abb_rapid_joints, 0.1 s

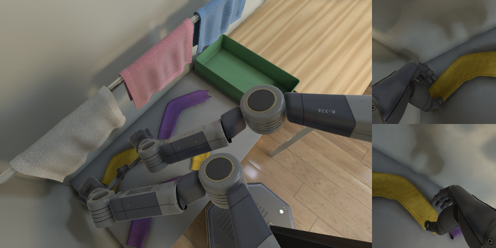R joints -27 66 -91 25 39 -57 84, 595 132 36, 0 0 -100, 98 -17 0, 44, tips 15 17 125, 21 77 126, 4 76 125, -12 77 122, -28 79 109. L joints -27 59 99 70 -32 -45 -51, 591 324 37, 0 0 -100, -97 -26 0, 44, tips 15 -18 124, 21 -76 125, 4 -77 125, -12 -77 121, -28 -79 109. Torso joints 639. Camera 315 171 775, 28 -28 -92, -74 -67 -3
T_ROB_R: MoveAbsJ [-27.3,65.5,-90.9,25.3,39.0,-57.3,84.2], vmax, fine, tool0;
T_ROB_R: g_MoveTo 44.0;
T_ROB_R: Set_thumb [14.7,17.5,124.8];
T_ROB_R: Set_index [20.8,76.7,125.9];
T_ROB_R: Set_middle [4.3,76.4,125.0];
T_ROB_R: Set_ring [-12.1,76.8,121.6];
T_ROB_R: Set_little [-27.5,78.8,109.0];
T_ROB_L: MoveAbsJ [-26.6,58.5,98.5,69.8,-32.1,-44.9,-51.4], vmax, fine, tool0;
T_ROB_L: g_MoveTo 43.5;
T_ROB_L: Set_thumb [14.8,-17.8,123.9];
T_ROB_L: Set_index [20.8,-76.1,125.0];
T_ROB_L: Set_middle [4.4,-76.6,124.9];
T_ROB_L: Set_ring [-12.0,-77.1,121.5];
T_ROB_L: Set_little [-27.6,-79.1,109.3];
Set_torso [639.3];

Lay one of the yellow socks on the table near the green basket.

T_ROB_R: MoveAbsJ [-27.5,65.2,-90.8,24.8,38.9,-56.9,84.3], vmax, fine, tool0;
T_ROB_R: g_MoveTo 44.2;
T_ROB_R: Set_thumb [14.8,17.1,124.8];
T_ROB_R: Set_index [20.8,76.9,125.9];
T_ROB_R: Set_middle [4.3,76.3,125.1];
T_ROB_R: Set_ring [-12.1,76.6,121.6];
T_ROB_R: Set_little [-27.5,78.7,109.0];
T_ROB_L: MoveAbsJ [-26.5,58.1,98.6,69.6,-31.6,-44.6,-51.6], vmax, fine, tool0;
T_ROB_L: g_MoveTo 43.7;
T_ROB_L: Set_thumb [14.9,-17.5,123.9];
T_ROB_L: Set_index [20.7,-76.3,125.0];
T_ROB_L: Set_middle [4.3,-76.5,124.9];
T_ROB_L: Set_ring [-12.1,-76.9,121.4];
T_ROB_L: Set_little [-27.6,-78.5,109.4];
